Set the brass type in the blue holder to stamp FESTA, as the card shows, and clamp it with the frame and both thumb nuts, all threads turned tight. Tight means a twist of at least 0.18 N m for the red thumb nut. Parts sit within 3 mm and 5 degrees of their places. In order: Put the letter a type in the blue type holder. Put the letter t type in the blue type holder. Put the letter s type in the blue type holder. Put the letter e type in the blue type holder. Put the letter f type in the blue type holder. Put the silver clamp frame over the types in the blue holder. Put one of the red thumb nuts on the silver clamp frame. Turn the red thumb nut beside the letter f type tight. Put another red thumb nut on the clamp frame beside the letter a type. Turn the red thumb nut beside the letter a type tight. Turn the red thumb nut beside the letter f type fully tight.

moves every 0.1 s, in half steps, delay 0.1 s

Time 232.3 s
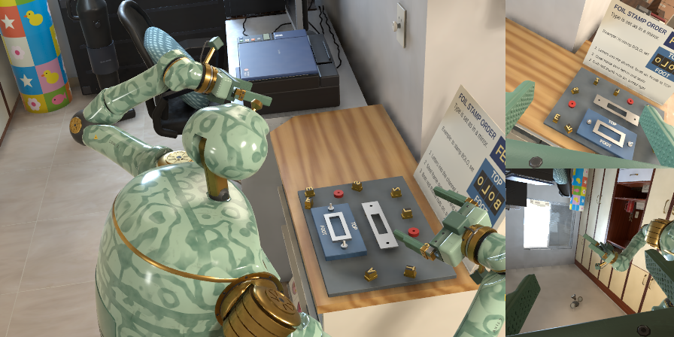C533 R561702515441507580427537443110e549744437 L486681612581550529539491408110e380691607

hold
R502496496497506494500 L518512516501502501500
R503492489493514484500 L549532536503502506500
R506490486491520479500 L574550529508508514500
R506494489489520477500 L589556495515514524500e601476586
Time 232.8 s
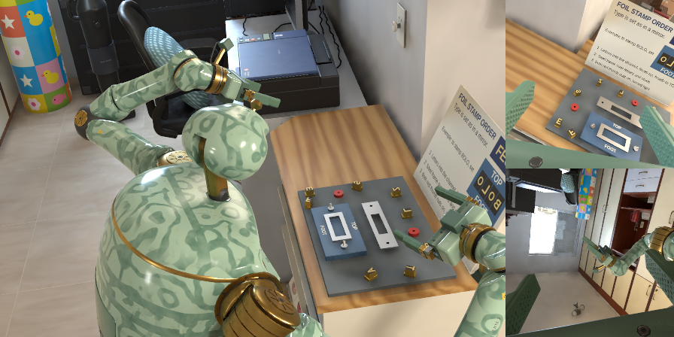C533 R561701513447514584426541447110e550743434 L493686617580552529538493408110e383689610

R504496490489516480500 L586554468516518529496e639500599
R504496493493512484500 L562542463514514523500e644542589
R503496494495510489500 L538532467508510517500e655590576
R502496496496508490500 L526526467507510516500e649588551
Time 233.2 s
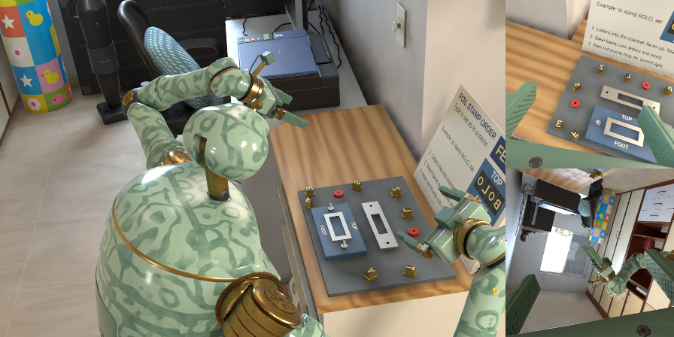C533 R563701512460526588426547452110e551740429 L509696611573563527527509404106e409690629

R502498496495506491500 L528526465507512516500e624554525
R502498496495506491500 L529524464507512516485
R502496493492510486500 L530534444511516523500
R504494490489516480500 L532552417515526533485e612478498
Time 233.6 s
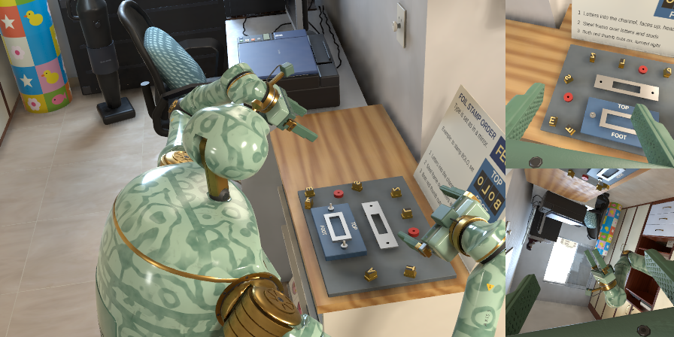C533 R563700511467532588427551454110e551738427 L515702603567570524517517403091e435703636

R507496487486520474500 L525562402515536539500e601460490
R506494486485520473500 L509564400513538540485e592462484
R506492486484520474500 L512564408510540540500e595476475
R507494487484518474500 L531566420509542541485
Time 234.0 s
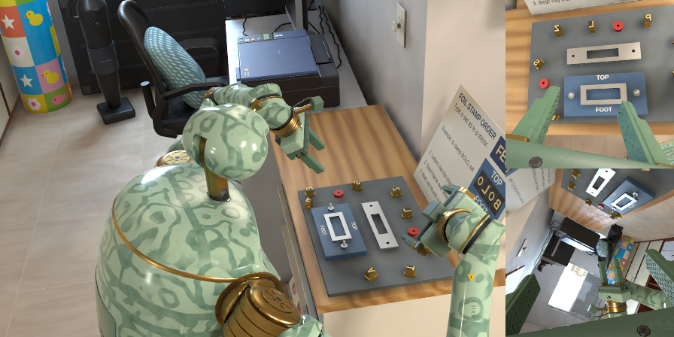C533 R564699508487546588431559458110e553732421 L519715583551584519485530406061e458697634

R509494486482518473500 L547566427505542540500
R507492485481518474500 L550564428502544537489
R505492485481518474500 L546564426501546535500
R506492486481516474500 L543564423499546534500
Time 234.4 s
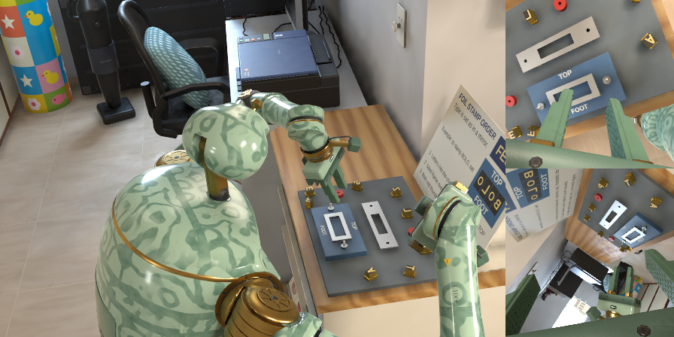C533 R566698505508559580438566458110e554722416 L529729567529595511448525418035e479697626

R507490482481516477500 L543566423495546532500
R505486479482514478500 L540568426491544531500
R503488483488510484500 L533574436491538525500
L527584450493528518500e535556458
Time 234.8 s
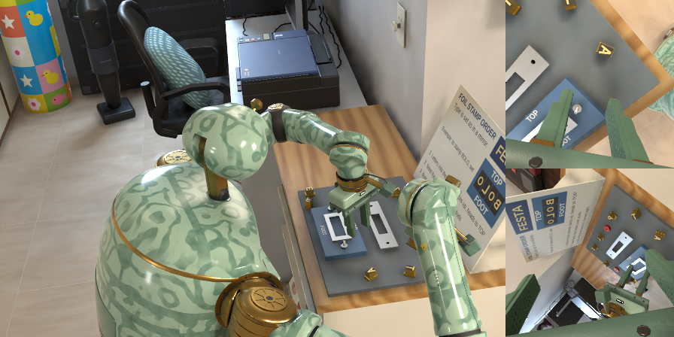C533 R568696502528566570445570455110e555712413 L537743551507600504420507440035e496702613

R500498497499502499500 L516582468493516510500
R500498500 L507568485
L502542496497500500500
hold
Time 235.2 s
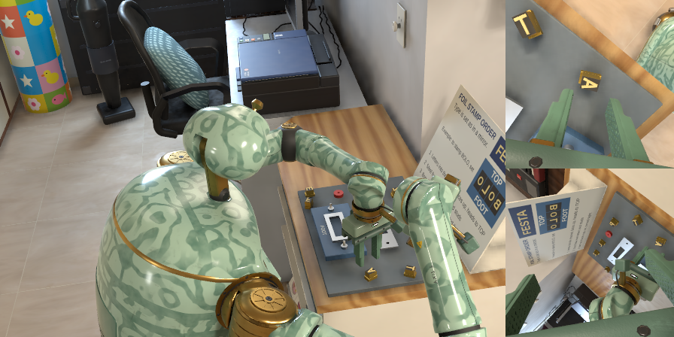C533 R568695501530567569445571455110e555710413 L540759545500600500414500448035e501712607

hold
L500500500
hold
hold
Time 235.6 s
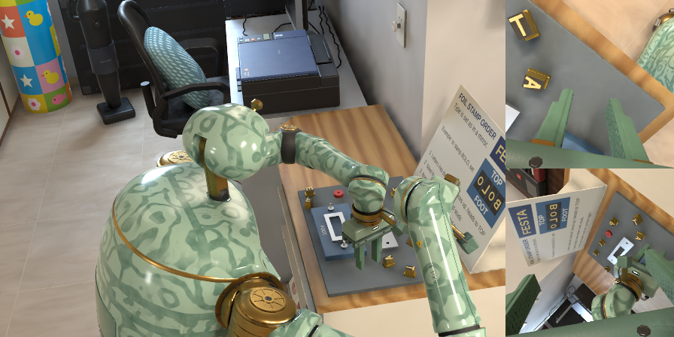C533 R568695501530567569445571455110e555710413 L541760545500600500414500448035e500713606

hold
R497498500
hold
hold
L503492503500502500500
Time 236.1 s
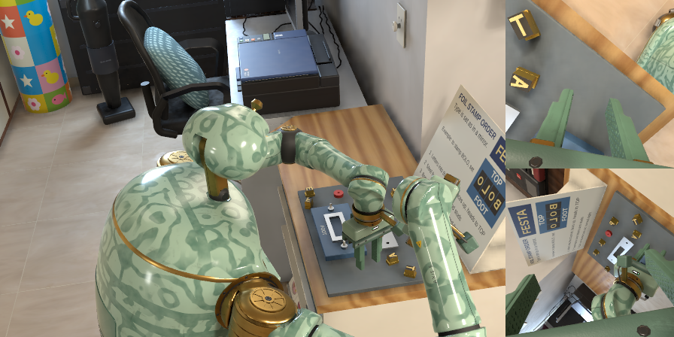C533 R568695501530567569445571455110e555710413 L541760545500600500414500448035e500713606

L528458523501514501500
L556426547501528501500
L565432557500528500500
R497500500 L558466552497522497500
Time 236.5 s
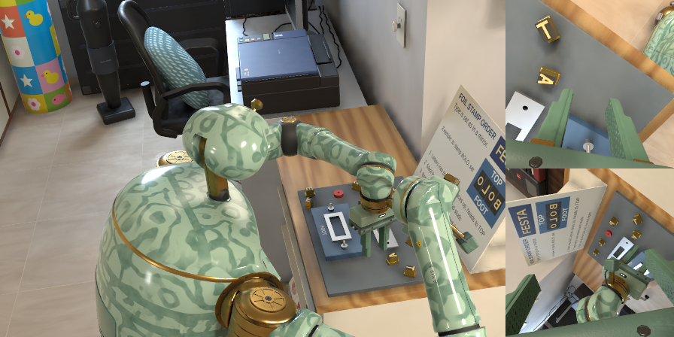C533 R568695501530566569445571455110e555710413 L547752550499600501410499457035e501706607

L535518533497514497500
L512556513
L501562501501500499500
L499546499e499536499
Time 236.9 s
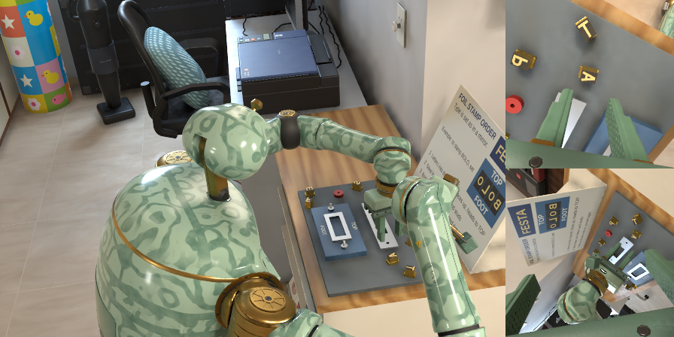C533 R568696501530567569445571455110e555710413 L555754557499600499405499468035e501705607

L496524498
L497508500
hold
hold
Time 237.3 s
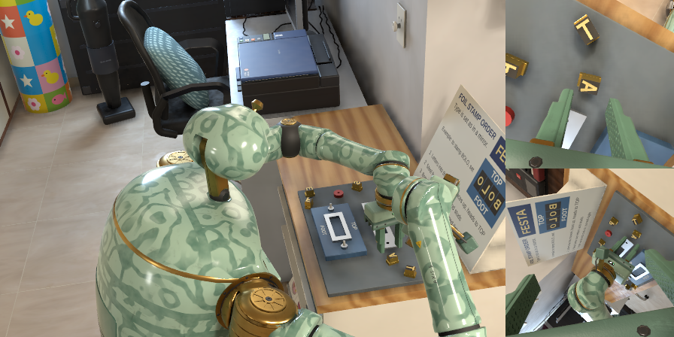C533 R568695501530567569445571455110e556710413 L555760557500600500405500467035e501709607

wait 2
L502508496
L506518494500502500500
L504524496
L503524497
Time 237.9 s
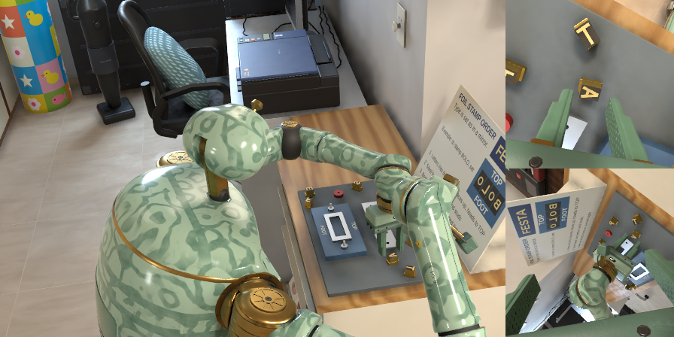C533 R568695501530567569445571455110e556710413 L556763557500600500405500468035e501710606

L500520497
L499514499
L499506501
hold
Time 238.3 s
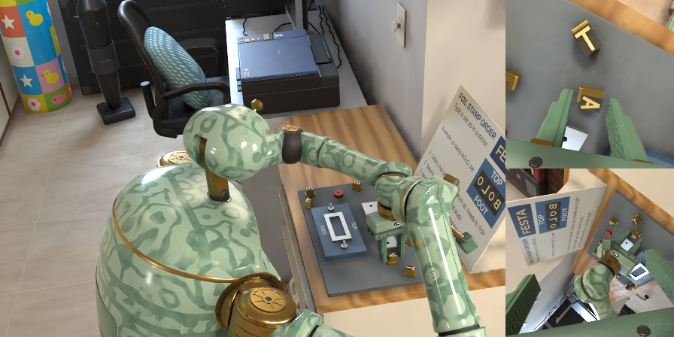C533 R568695501530567569445571455110e556710413 L556767556500600500405500468035e501713606

hold
L499498499500500500465
hold
hold
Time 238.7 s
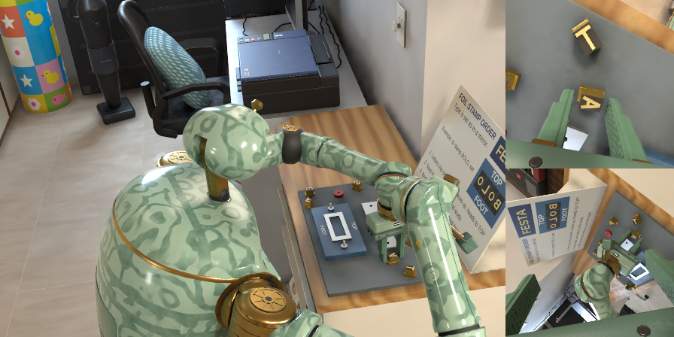C533 R568695501530567569445571455110e556710413 L556767556500600500405500468021e501713606

hold
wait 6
L499462499500496500500
L499428501500486500500
L491422508500454500500
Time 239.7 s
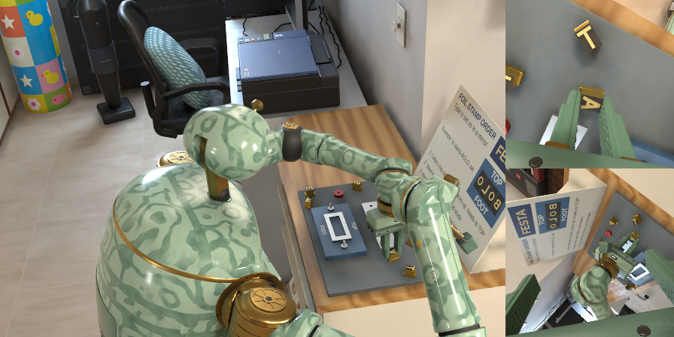C533 R568696501530567569445570455110e556710413 L556762556500600500406500466020e501711606

L481436518501422501500
L474458531501406501500e478502524
L468478539500402503500
L464492543500402503500
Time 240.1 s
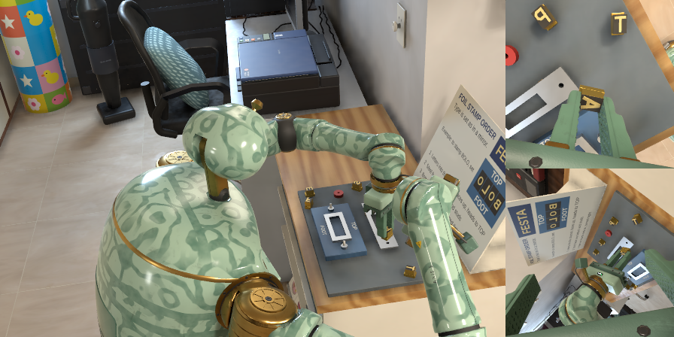C533 R568695501529566569445571455110e555710413 L552750561500600500440500420020e499707610

L462498544501402501500
L462500544501402501500
L462500544501402501500e461510532
L464498543501404501500e460500533
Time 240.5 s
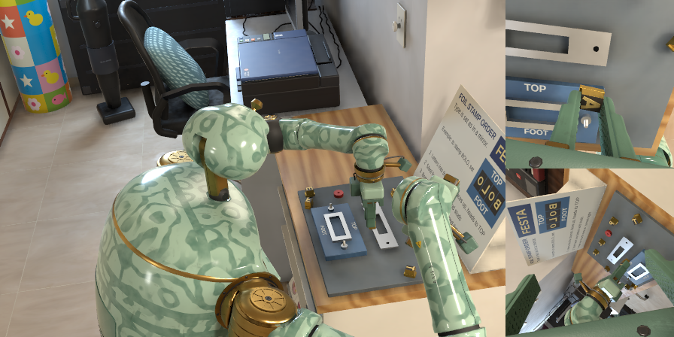C533 R568695501529566569445571455110e555710413 L544750571501600499509499400020e490711617

L462498542501404501500e458502529
L462498542500402503500e456502529
L462498544500402503500e456504526
L462500544501402501500e456498526
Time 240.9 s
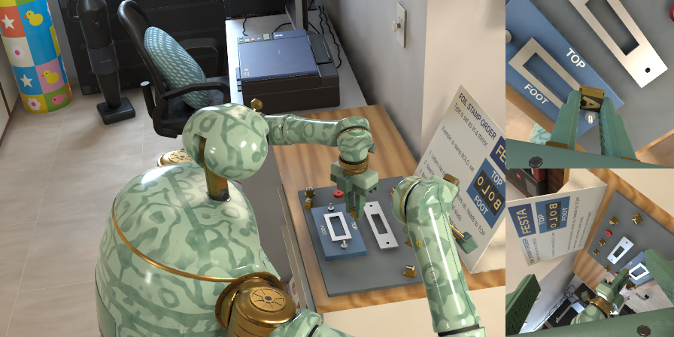C533 R568695501530566569445571455110e555710413 L537750581500600500573499432020e481712624

L464500543501402501500
L461510546501406501500
L461524546501416501500e444514520
L471538530501448501500e457514513
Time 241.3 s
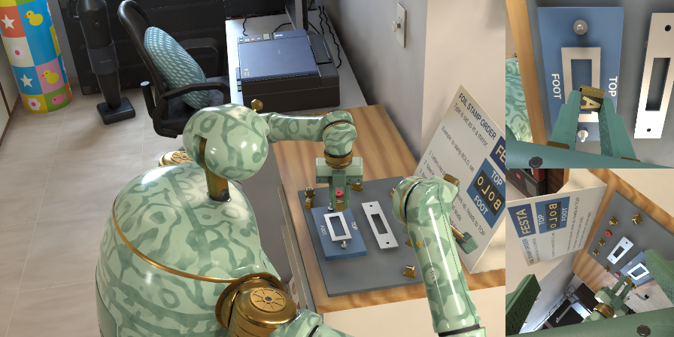C533 R568695501529566569445571455110e556710413 L529752590500600500600500496020e470714629

L487544512500480500500
L497530503500496500500
hold
hold
